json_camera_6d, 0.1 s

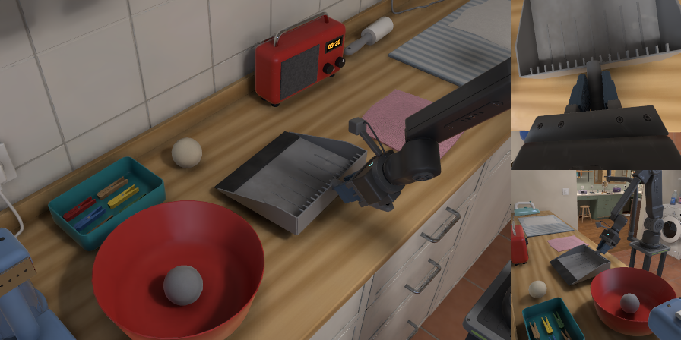R 179 36 1011, -50 27 82, 64 -52 56, 22. Camera 792, -1 -74 -68
{"arm": {"position": [0.179, 0.036, 1.011], "rotation": [-0.584, -0.807, -0.085, 0.642, -0.523, 0.560], "gripper": 0.022}}

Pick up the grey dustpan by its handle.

{"arm": {"position": [0.147, 0.040, 0.996], "rotation": [-0.572, -0.818, -0.052, 0.669, -0.502, 0.548], "gripper": 0.000}}
